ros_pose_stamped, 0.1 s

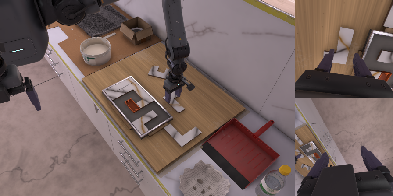R 319 35 485, 0 0 -100, 0 -100 0, 94. L 126 619 69, 0 0 -100, 23 -97 0, 54. Base. Camera 804 187 975, -60 26 -76, 40 92 0
right_pose: {position: {x: 0.3188, y: 0.0345, z: 0.4852}, orientation: {x: 1.000, y: 0.000, z: 0.000, w: 0.000}}
right_gripper: {position: 0.0940}
left_pose: {position: {x: 0.1263, y: 0.6195, z: 0.0688}, orientation: {x: 0.993, y: 0.115, z: 0.001, w: 0.002}}
left_gripper: {position: 0.0544}
base: {forward: 0.0000, left: 0.0000, turn_left: 0.000}

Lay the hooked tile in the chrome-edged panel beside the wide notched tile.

right_pose: {position: {x: 0.3185, y: 0.0344, z: 0.4847}, orientation: {x: 1.000, y: 0.000, z: 0.000, w: 0.000}}
left_pose: {position: {x: 0.1306, y: 0.6241, z: 0.0608}, orientation: {x: 0.993, y: 0.115, z: 0.001, w: 0.001}}
base: {forward: -0.0002, left: 0.0000, turn_left: 0.000}
